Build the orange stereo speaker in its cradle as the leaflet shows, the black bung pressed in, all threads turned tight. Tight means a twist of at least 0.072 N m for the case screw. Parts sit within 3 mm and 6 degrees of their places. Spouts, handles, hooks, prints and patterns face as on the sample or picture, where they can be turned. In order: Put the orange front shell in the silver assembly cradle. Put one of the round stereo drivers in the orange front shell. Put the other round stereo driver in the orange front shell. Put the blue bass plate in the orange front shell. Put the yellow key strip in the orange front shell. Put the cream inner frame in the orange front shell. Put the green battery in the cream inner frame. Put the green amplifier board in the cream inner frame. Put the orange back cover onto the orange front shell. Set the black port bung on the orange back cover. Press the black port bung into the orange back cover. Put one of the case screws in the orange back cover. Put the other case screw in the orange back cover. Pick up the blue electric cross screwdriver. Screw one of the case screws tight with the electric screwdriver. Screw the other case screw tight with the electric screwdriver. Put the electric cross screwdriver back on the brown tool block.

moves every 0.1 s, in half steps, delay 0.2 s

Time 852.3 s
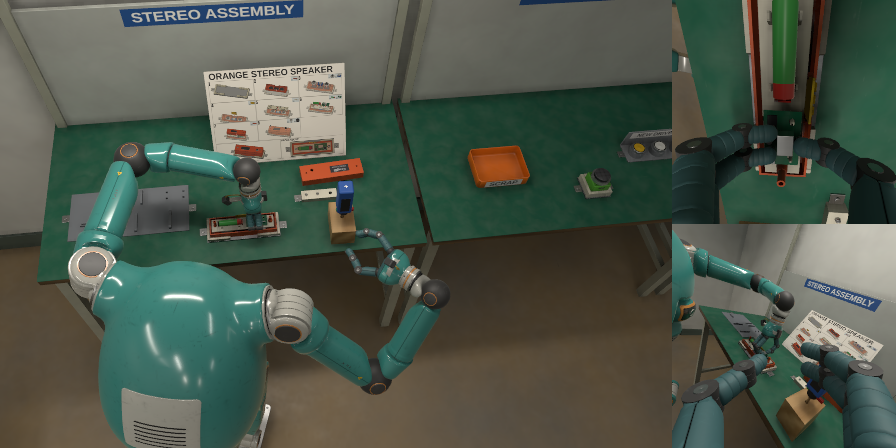C559 R530835438420507560552456574035t500474645i512525646m488525646e546891371 L461887486505600497489503599016t500518629i512485631m488485630e384826492

hold
Lm500499500
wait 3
L500492500m500499501
L500482500
L500466500
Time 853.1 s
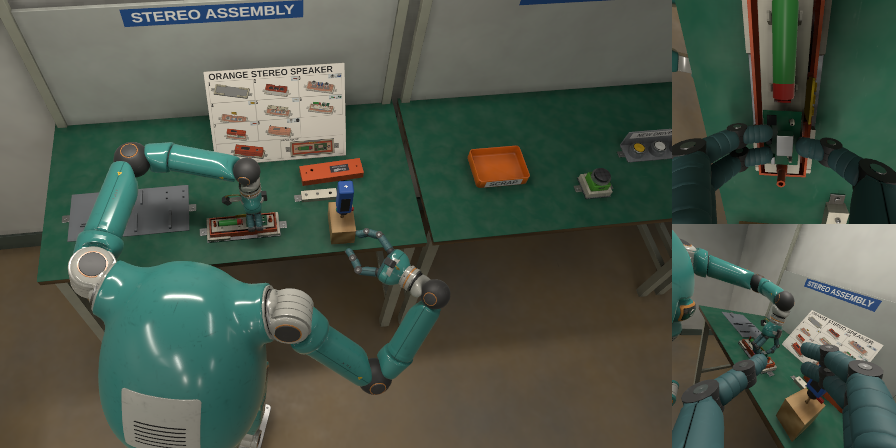C559 R530835438420507560552456574035t500474645i512525646m488525646e546891371 L461887486505600497489503599021t500520629i512482631m488482630e384826492

L500456500
L502462501
L500476500
L500488500
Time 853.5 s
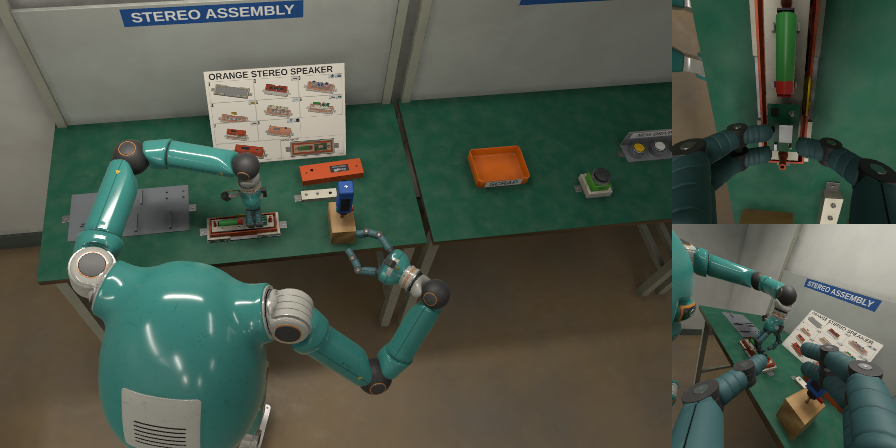C559 R530835438420507560552456574035t500474645i512525646m488525646e546891371 L461880486505600497489503599021t500520629i512482631m488481631e384822491

hold
hold
hold
B501500496
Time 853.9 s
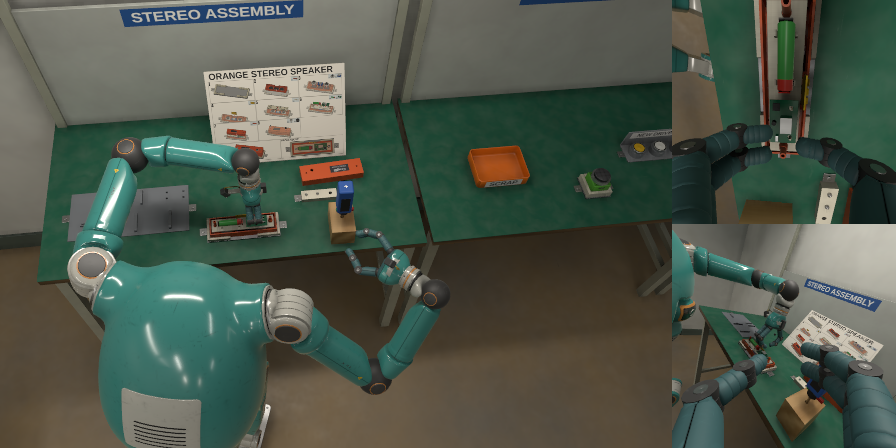C559 R530835438420507560552456574035t500474645i512525646m488525646e546891371 L461877486505600497489503599021t500520629i512482631m488481631e384821491

B503502482
B507503465
B510504450
B512505441
B512505440
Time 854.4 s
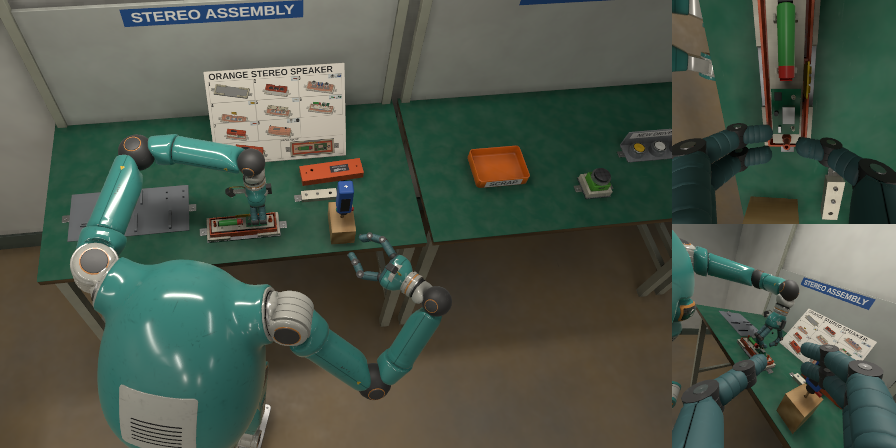C559 R533835434424507564555456571035t500474645i512525646m488525646e545891366 L466877485505600497495503600021t500520629i512482631m488481631e389821495

B511505447
B508504459
B505502476
hold
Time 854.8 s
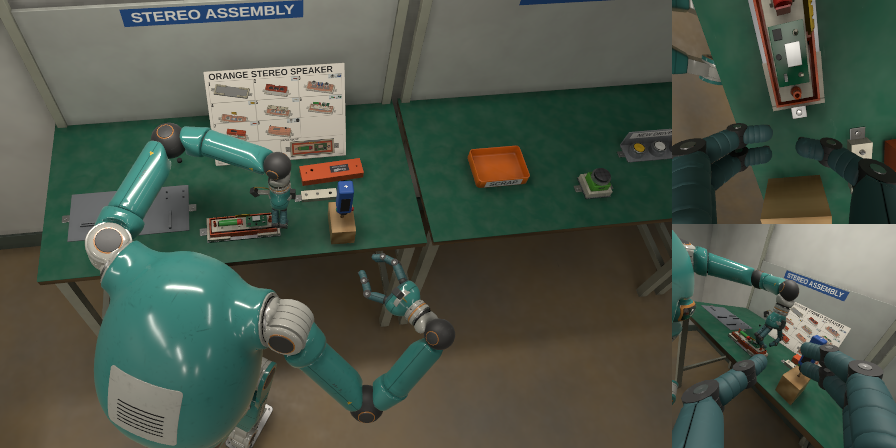C559 R539835421436507577567456560035t500474645i512525646m488525646e540891351 L483877483504600496512503599021t500520629i512482631m488481631e409821505

hold
hold
hold
hold
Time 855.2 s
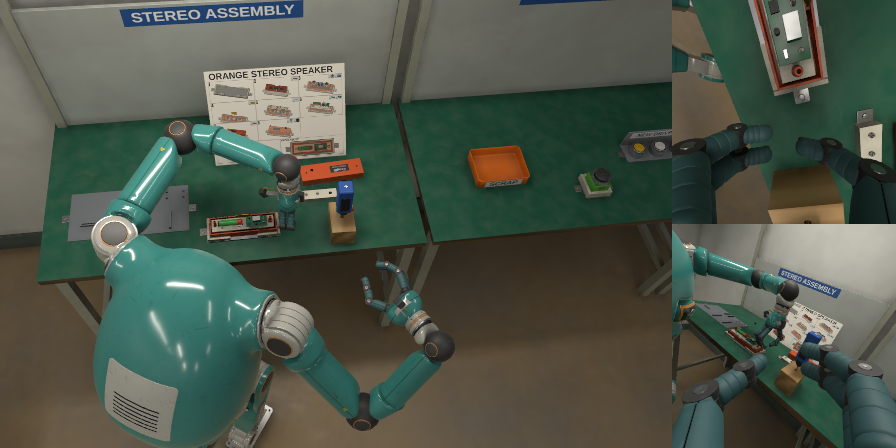C559 R541835417439507579569456557035t500474645i512525646m488525646e538891348 L487877482504600496516503599021t500520629i512482631m488481631e414821507

R496500502498496499500t500496500i500504500m500504500 L493496505500502503500
R491502505498492499500t500488500i500512500m500512500 L483490512502506504500
R483504512497484497500t500484500i500516500m500516500 L464486525502510507500
R476504517495476496500 L447486536503516513500
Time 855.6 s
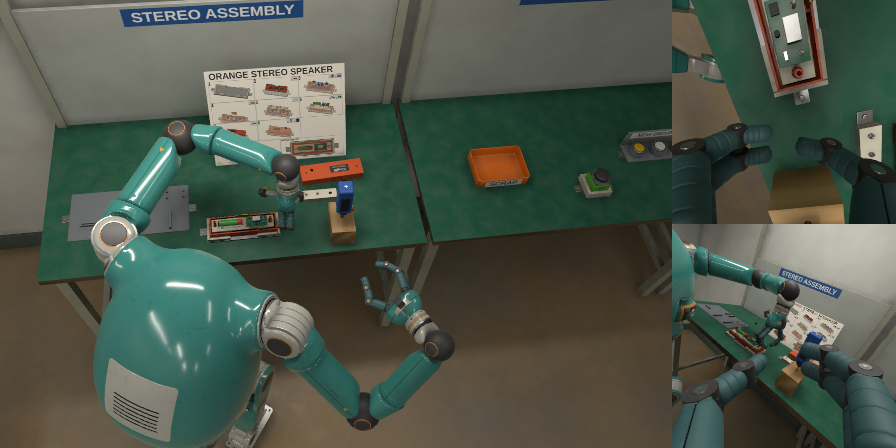C559 R540835417438508578568456558036t500473645i512526646m488526646e539891348 L486877482503600496517503599021t500520629i512482631m488481631e413820507

R471506520492468494500 L431490549504520517500
R467508522494466492500 L420496556506522518500
R462506524494464492500 L415498559508524519500
R462506524491464492500 L415498559508526519500
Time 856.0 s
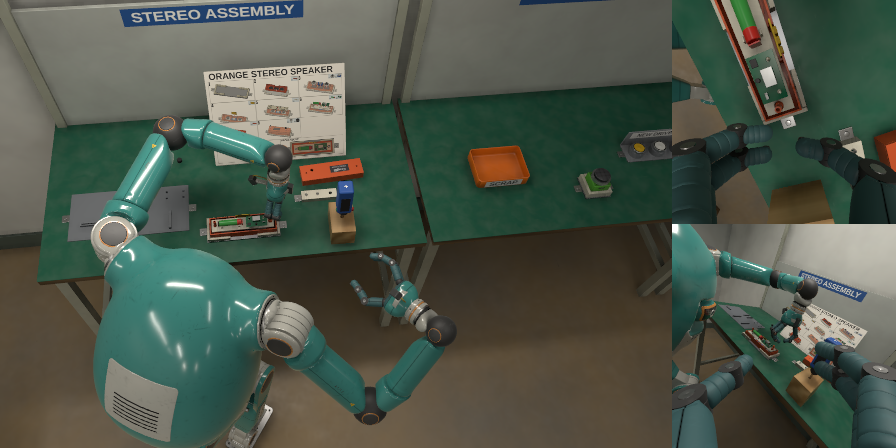C559 R535836420426512566556457571066t500458645i512541646m488541646e543888352 L475874490494600499527503596021t500520629i512482631m488481631e406818510

R464508525491464492500 L415498559510526519500
R464508525494464492500 L413498558512524517500e442470501
R462506524496464492500 L415494557512524517500e439462499
R464506522496466492500 L416490558512524517500e437472498
